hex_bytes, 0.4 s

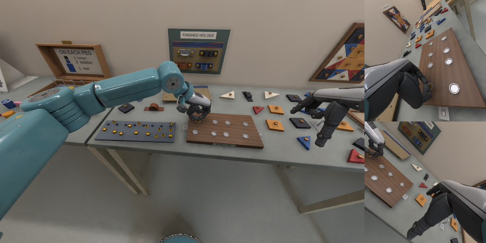R 342 246 229, 0 100 0, 9 0 100, 72, tips 15 -12 123, 16 105 124, 6 44 75. L 68 353 357, 0 100 0, -91 0 -41, 0, tips 17 -37 106, 19 -52 108, 7 -44 66. Base. Head 5 46. Camera 379, 0 72 70, 100 0 0

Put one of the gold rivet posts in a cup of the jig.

800800800800800800408800800800800800800800800800800800800800800800F707FF8558017F3787800801800815800800800800800
